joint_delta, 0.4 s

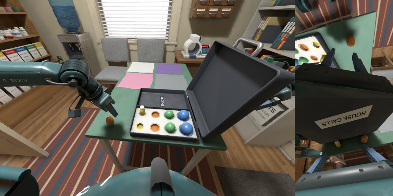R joints 75 68 -67 72 -47 93 -82, 479 -357 138, 1 77 -63, 100 -1 0, 110. L joints 121 60 -117 129 -88 69 -140, 392 201 95, 23 -13 -96, 47 88 -1, 54. Torso joints 263. Base. Head 6 40. Camera 114 9 421, 76 7 -65, 10 -100 0

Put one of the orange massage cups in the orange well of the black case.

R500500500500500500500500 L486538483501468500490500 B500500500
